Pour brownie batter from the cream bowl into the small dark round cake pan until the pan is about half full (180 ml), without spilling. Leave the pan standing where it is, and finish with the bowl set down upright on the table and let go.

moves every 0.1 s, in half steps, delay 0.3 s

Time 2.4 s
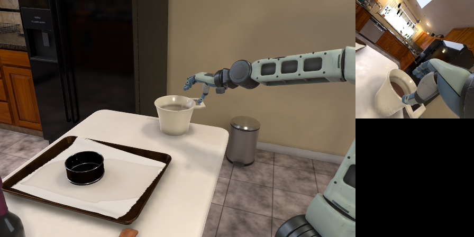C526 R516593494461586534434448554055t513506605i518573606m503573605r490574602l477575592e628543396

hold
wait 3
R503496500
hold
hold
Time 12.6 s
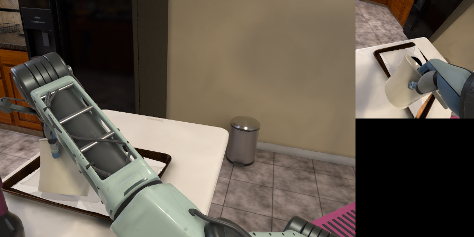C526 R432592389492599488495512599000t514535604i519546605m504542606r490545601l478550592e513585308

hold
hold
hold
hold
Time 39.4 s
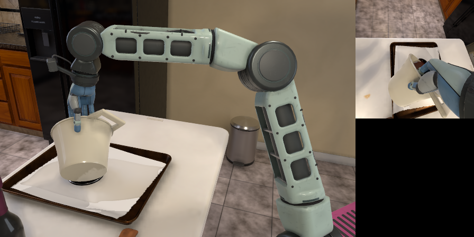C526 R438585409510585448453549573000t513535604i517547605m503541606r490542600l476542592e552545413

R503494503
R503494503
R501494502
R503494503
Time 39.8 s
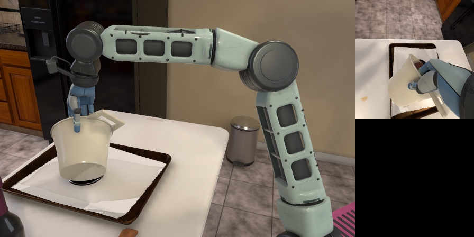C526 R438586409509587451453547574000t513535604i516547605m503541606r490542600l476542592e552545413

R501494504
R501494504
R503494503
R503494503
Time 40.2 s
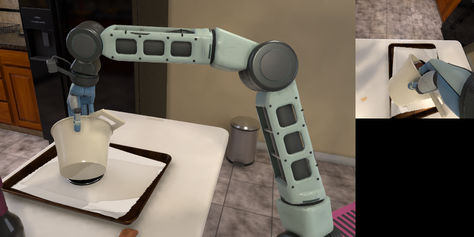C526 R438586410509587451453547574000t513535604i516547605m503541606r490542600l476542592e552545413

hold
R501496502
R501494502
Rl502496499
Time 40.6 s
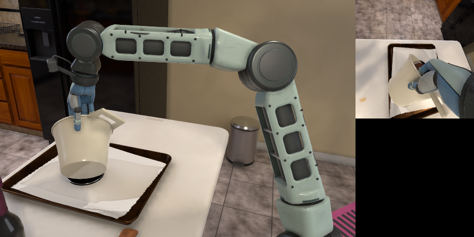C526 R437585411509587451453547574000t513535604i516547605m503541606r490542600l476542592e552545413

R503494500
hold
hold
hold
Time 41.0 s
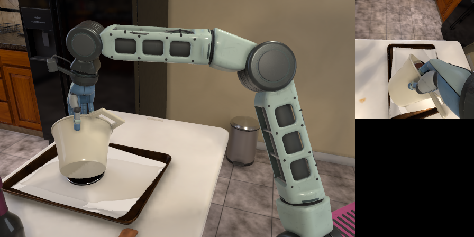C526 R437585411509586451453547574000t513535604i516547605m503541606r490542600l476542592e551545413

hold
hold
hold
hold
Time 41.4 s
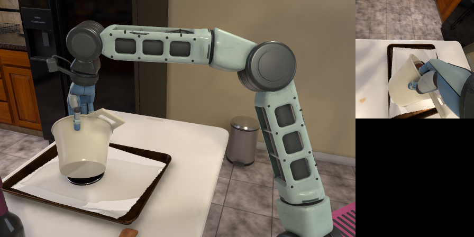C526 R437586411509587451453547574000t513535604i516547605m503541606r490541600l477541592e551545414

hold
Rt498526486r500499500
hold
hold
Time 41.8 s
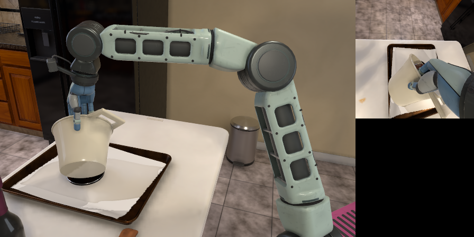C526 R437586411509587451453547574000t513535604i516547605m503541606r490541600l477541592e551545414

hold
hold
hold
hold
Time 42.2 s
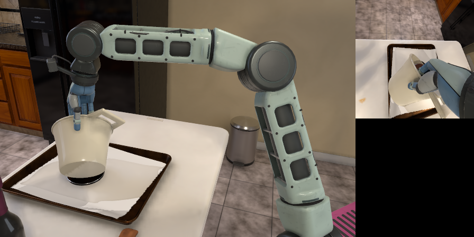C526 R437586411509587451453547574000t513535604i516547605m503541606r489541600l477541592e551545414

hold
hold
hold
hold
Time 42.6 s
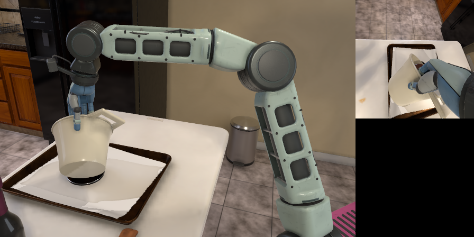C526 R437586411509587451453547574000t513535604i516547605m503541606r489541600l477541592e551545414

hold
hold
hold
hold
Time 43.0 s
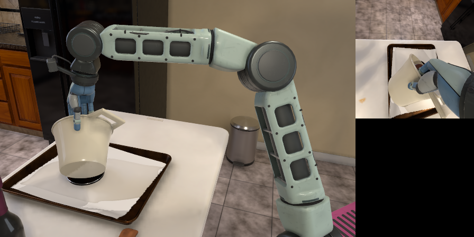C526 R437585411509587451453547574000t513535604i516547605m503541606r489541600l477541592e551545414

hold
hold
hold
hold
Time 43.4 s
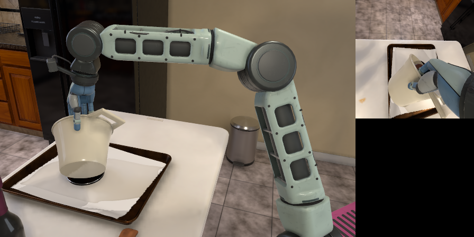C526 R437585411509587451453547574000t513535604i516547605m503541606r489541600l477541592e551545414

hold
hold
hold
hold
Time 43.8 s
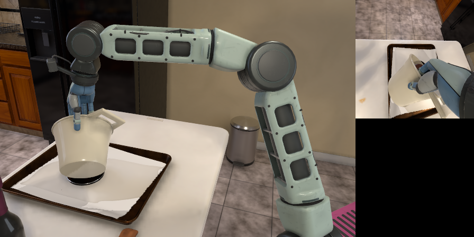C526 R437585411509587451453547574000t513535604i516547605m503541606r489541600l477541592e551545413

hold
hold
hold
hold
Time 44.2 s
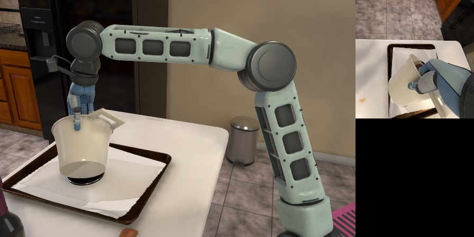C526 R437585411509587451453547574000t513535604i516547605m503541606r489541600l477541592e551545413

hold
hold
hold
hold
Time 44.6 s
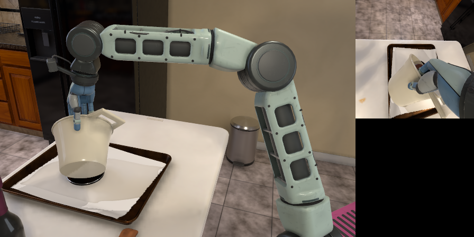C526 R437585411509587451453547574000t513535604i516547605m503541606r489541600l477541592e551545413

hold
hold
hold
R511494509505500503500
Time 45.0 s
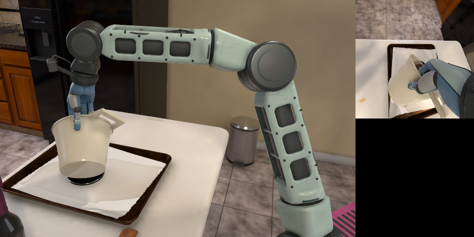C526 R437585411509587451453547574000t513535604i516547605m503541606r489541600l477541592e551545413

R523492520511500504500e527488492
R537490536518500505500
R549490553524500509500
R564486564526498512500
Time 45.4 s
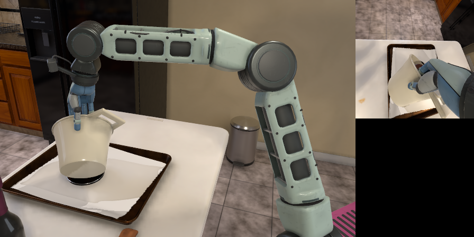C526 R438586412508587452452546575000t513535604i516547605m503541606r489541600l477541592e552545413

R571484571529496512500
R575484576530496513500e568470411
R572484575529496512500e551476394
R573486577529496512500
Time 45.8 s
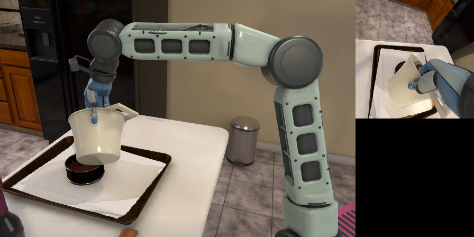C526 R447585423503594466449531580000t513535604i516547605m503541606r489541600l477541592e565539405

R573488574529494512500
R572490575528494513500m501497498l501497499
R573492577529494515500
R576494577529494515500
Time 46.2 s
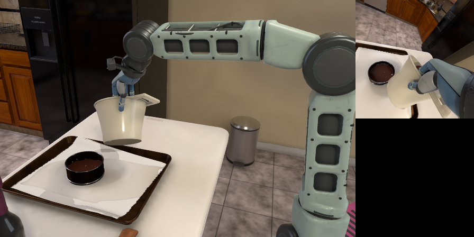C526 R462583440496599486445509583000t513534604i516547605m503541606r489541600l477541592e576534382

R573496574528494513500
R573500577529492515500
R572504575527492516500t497527485i500480490m500498499r500500501
R566508569524492516500
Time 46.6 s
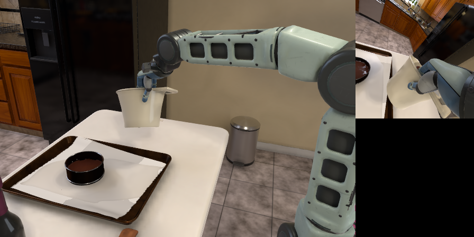C526 R477582457486599505441487580000t513534604i516547605m504541606r489541600l477541592e577534364

R560512562522492513500t496527485r501499500l500498499
R553516554521492511500
R548518548518494511500m500497499r501498499
R545520545516494510500
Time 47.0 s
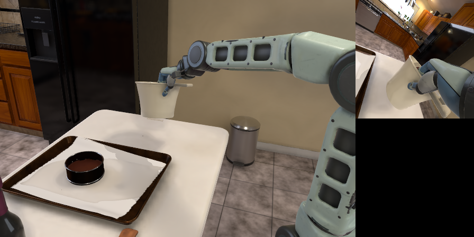C526 R492584474474594522439467572000t514534604i517547605m504541606r489541601l477541592e583534363

R543524542515494508500e505500527
R544536544512494508500
R546546550512492508500
R538562544509492508500
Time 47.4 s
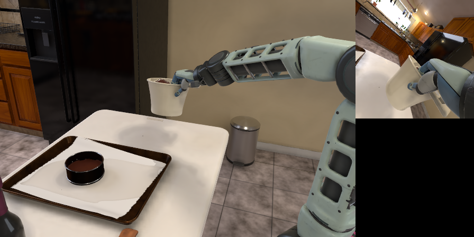C526 R502588485467589531439454564000t513534604i517546605m504541606r490541601l477541592e589533370

R533576535507496505500i499481491m500498499l501497498
R523566520504498502500
R514552509
R505532503
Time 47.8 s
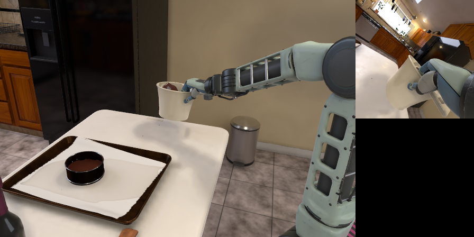C526 R510600495461585535438448558000t513534604i517546605m504541606r490541601l477541592e585533378

R503518500
R504510499
R504510499
R502510499
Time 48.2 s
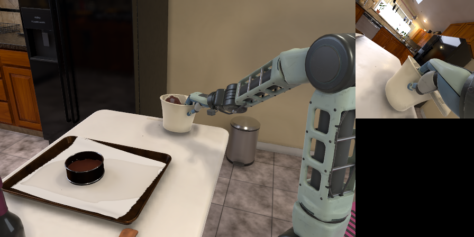C526 R513613499460585535437447557000t513533604i517546605m504541606r490540601l477541591e581534385

R502510499501500502500
R503508500
R503504500
hold
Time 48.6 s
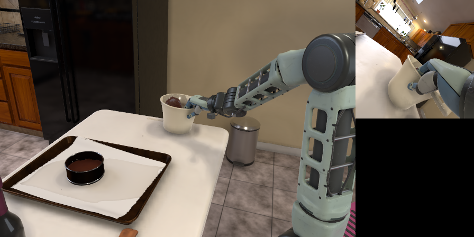C526 R513616499460585536437447556000t513534604i518546605m504541606r490541601l478541591e580534387

hold
Rt499524489i499483492l500497499
R503502500498500501500t498512496i500492497m500499500r500499500l500499500
Rt500499500i501500500m500501500r500501500l500501500
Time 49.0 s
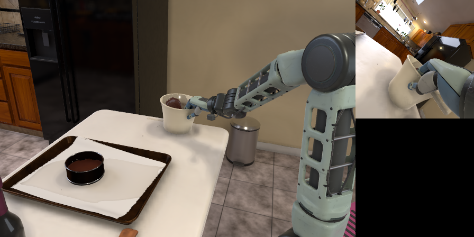C526 R513616498460584536437446556000t513534604i518546605m504541606r490541601l478541591e580534387

Rt500498500i501502500m500502500r500502500l500502500
Rt499497500i500503500m500503500r500503500l501499498
Rt499497500i500504500m500504500r500504500l498503499
R503494497t499491500i500509500m500512500r500507500l496515500
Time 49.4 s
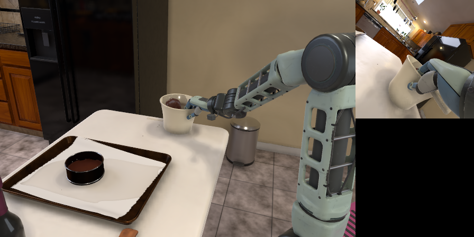C526 R513616498460584536437446556000t514533604i518547606m504542607r490542601l479543592e580534387

R505486496t499481499i500516500m500517500r500517501l496522500
R506474495t499476500i500520500m500524500r500520501l500523501
R509466492t500479500i500520500m500523499r500523501l500521499
R511456488i500512500l501512499
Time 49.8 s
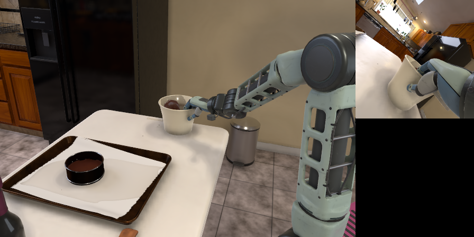C526 R513616498460584536437446556009t513528605i518552606m504547606r490546601l478549591e580534387

R514446482r499511500
R518436479l500502499
R523430475
R526432472
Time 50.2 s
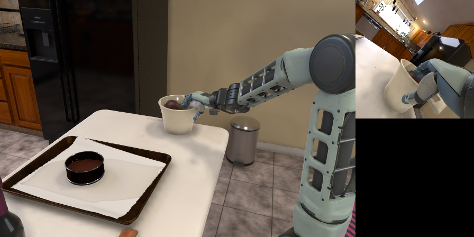C526 R515610497460584536437446556058t513504605i518575606m504574606r490571603l476577591e583534382

R529438469
R523456475
R515474484
R508488493
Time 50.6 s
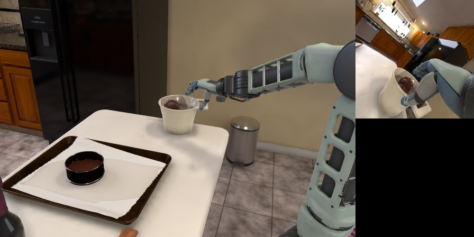C526 R519596492460584536437446556062t513502605i518576606m504576605r489576603l477576591e590533371

hold
hold
hold
hold
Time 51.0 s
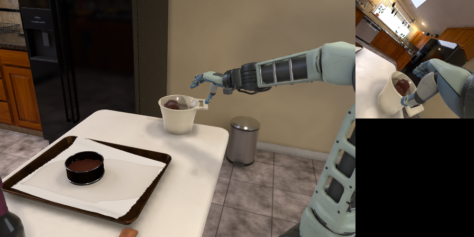C526 R522589488460584536437446556062t513502605i518576606m504576605r489576603l477576591e594534365

R502500499
hold
hold
hold
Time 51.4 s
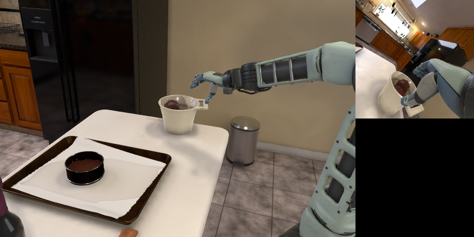C526 R522589488460584536437446556062t513502605i518576606m504576605r489576603l477576591e594534365

hold
hold
hold
hold
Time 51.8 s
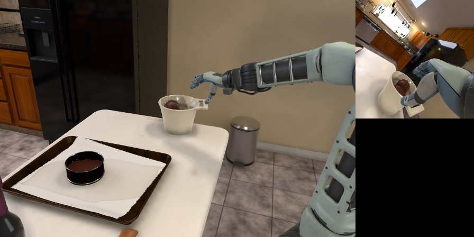C526 R522590488460584536437446556062t513502605i518576606m504576605r489576603l477576591e594534365

hold
hold
hold
hold
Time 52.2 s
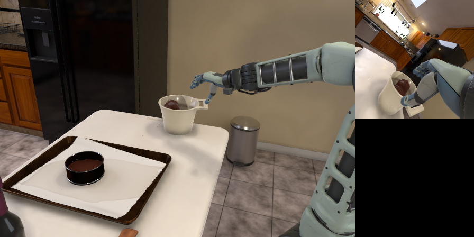C526 R522589488460584536437446556062t513502605i518576606m504576605r489576603l477576591e594534365

hold
hold
hold
hold
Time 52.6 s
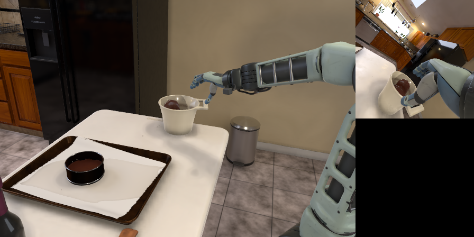C526 R522590488460584536437446556062t513502605i518576606m504576605r489576603l477576591e594534365

hold
hold
hold
hold
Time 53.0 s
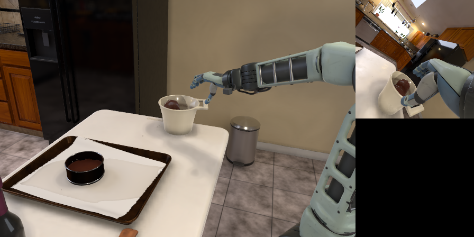C526 R522590488460584536437446556062t513502605i518576606m504576605r489576603l477576591e594534365

hold
hold
hold
hold
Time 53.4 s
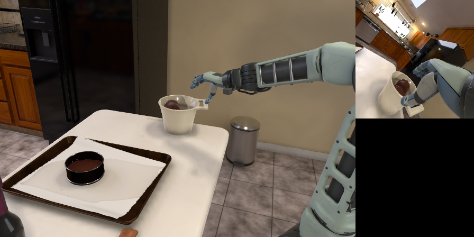C526 R522590488460584536437446556062t513502605i518576606m504576605r489576603l477576591e594534365

hold
hold
hold
hold
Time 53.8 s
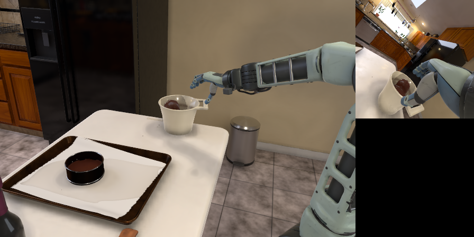C526 R522590488460584536437446556062t513502605i518576606m504576605r489576603l477576591e594534365

hold
hold
hold
hold
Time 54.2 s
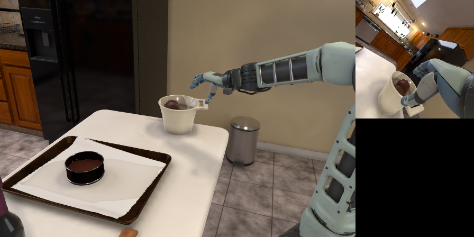C526 R522590488460584536437446556062t513502605i518576606m504576605r489576603l477576591e594534365

hold
hold
hold
hold
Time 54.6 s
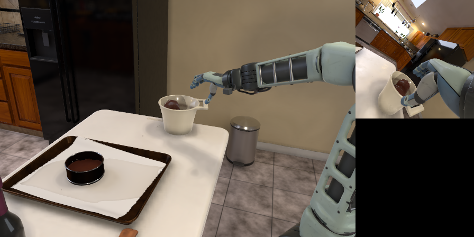C526 R522590488460584536437446556062t513502605i518576606m504576605r489576603l477576591e594534365

hold
hold
hold
hold
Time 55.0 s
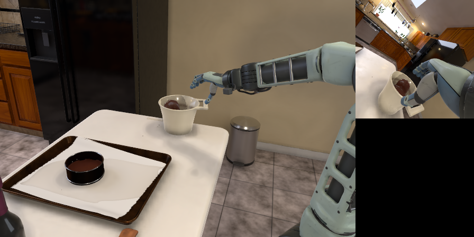C526 R522590488460584536437446556062t513502605i518576606m504576605r489576603l477576591e594534365

hold
hold
